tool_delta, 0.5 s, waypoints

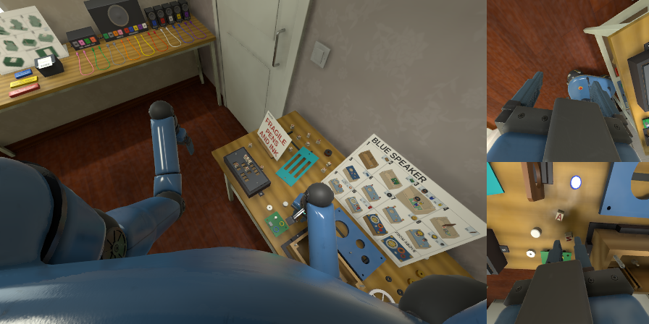R 223 762 206, 0 100 0, 73 0 -69, 26. L -278 699 480, 0 100 0, 98 0 -17, 94. Base. Camera 1586, 0 86 51, 100 0 0

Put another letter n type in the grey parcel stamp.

R500502507500500501500 L501500501 B500500500
